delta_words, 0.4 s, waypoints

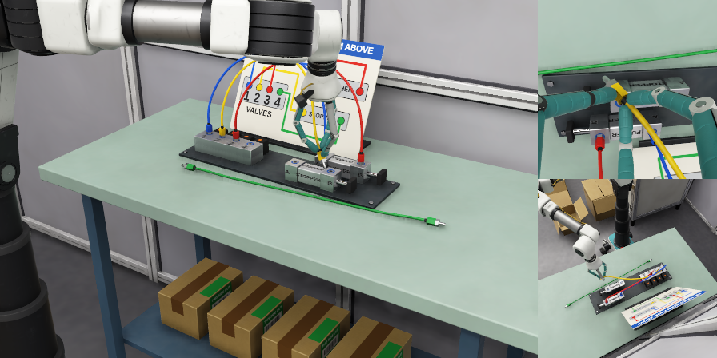R 97 624 1415, 0 97 24, -43 -22 88, 11, tips 0 -20 199, 7 2 198, -8 2 198. Base. Camera 759, -1 44 90, 100 3 0

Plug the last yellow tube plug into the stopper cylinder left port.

R left 30 away 60 tipaway 17 cw 4 tipleft 9 close 2t500500500i486498495m513498495 B500500500
